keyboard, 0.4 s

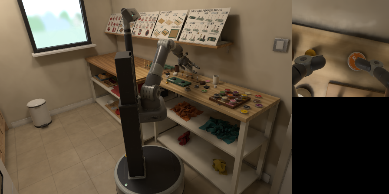R 387 619 1948, 42 83 36, 67 -2 -74, 53, tips 0 -39 161, 30 125 157, 0 37 164, -30 122 159. Base. Camera 675, -3 42 91, 100 8 0

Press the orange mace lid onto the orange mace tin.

> d14 f8 s9 k3 e9 j1
